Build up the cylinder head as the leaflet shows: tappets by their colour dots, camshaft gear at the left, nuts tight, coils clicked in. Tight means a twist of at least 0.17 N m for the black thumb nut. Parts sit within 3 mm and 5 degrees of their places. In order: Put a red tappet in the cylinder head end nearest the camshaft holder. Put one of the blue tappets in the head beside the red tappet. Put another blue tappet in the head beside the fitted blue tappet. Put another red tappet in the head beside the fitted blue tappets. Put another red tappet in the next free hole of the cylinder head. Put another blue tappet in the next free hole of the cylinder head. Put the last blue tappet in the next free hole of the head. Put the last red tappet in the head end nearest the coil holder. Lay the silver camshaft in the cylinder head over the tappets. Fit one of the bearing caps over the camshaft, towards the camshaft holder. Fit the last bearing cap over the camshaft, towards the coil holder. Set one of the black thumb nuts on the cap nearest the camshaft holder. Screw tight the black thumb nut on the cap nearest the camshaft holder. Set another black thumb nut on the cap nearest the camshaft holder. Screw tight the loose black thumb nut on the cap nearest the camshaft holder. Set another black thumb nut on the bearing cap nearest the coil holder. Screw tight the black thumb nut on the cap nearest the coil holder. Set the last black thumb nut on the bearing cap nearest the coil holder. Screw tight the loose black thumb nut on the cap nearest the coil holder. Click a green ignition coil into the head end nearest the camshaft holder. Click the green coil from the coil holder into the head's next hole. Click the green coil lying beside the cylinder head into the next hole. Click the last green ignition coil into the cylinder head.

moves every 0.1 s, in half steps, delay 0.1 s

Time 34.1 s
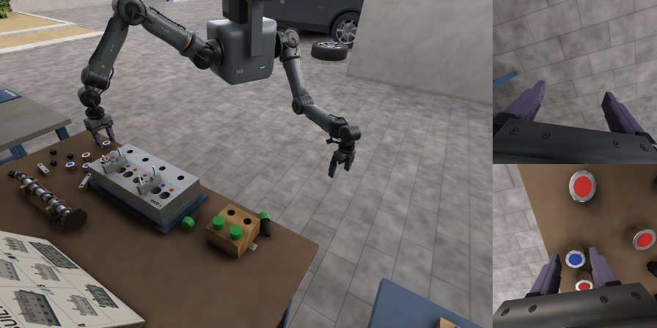C538 R347663493500600500443500418047e393536524 L613702493500600500587500550094e576652576

R501500498500500503460
R500500500499500502460
R500500500500500500460
hold
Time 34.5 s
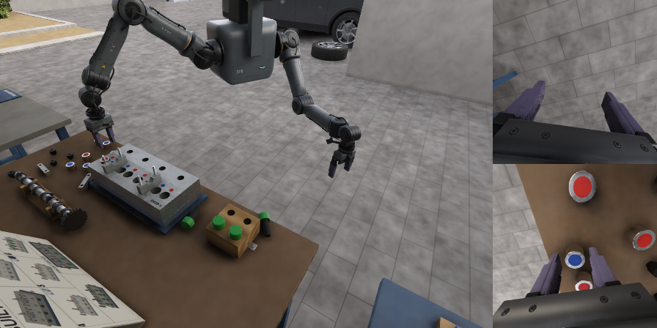C538 R347663493499600500443499418039e393536523 L613702493500600500587500550094e576652576

R500500500500500500468
hold
R501496498
R506478492
R512456481
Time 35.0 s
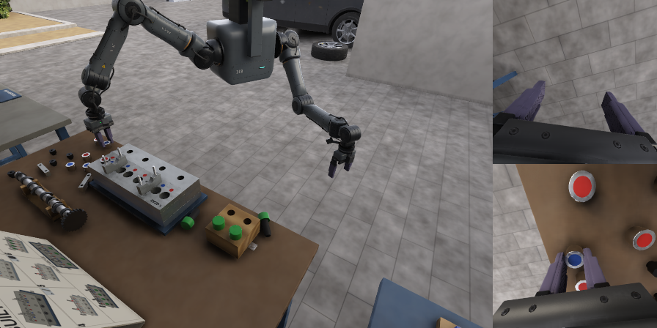C538 R347663493499600500443500418029e393535523 L613702493500600500587500550094e576652576

R526444460
R541442441
R548442428
R549442424
